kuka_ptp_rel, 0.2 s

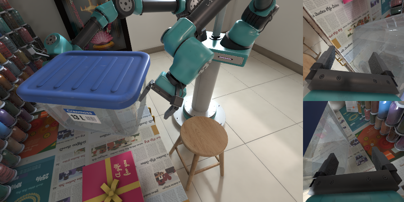R joints 20 66 46 -125 -44 92, 936 -375 941, 69 55 -47, 53 -83 -19, 91. L joints -14 56 73 3 21 24, 829 36 927, 48 -43 -76, 15 -82 56, 91. Camera 1108 238 1283, -57 -44 -70, -55 83 -8

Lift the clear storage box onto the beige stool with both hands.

R: PTP_REL {A1 -0.94, A2 -3.69, A3 8.71, A4 4.74, A5 3.36, A6 -5.78}
R: GRIP(94.0)
L: PTP_REL {A1 0.70, A2 -2.13, A3 3.54, A4 1.25, A5 -1.38, A6 -1.80}
L: GRIP(94.0)
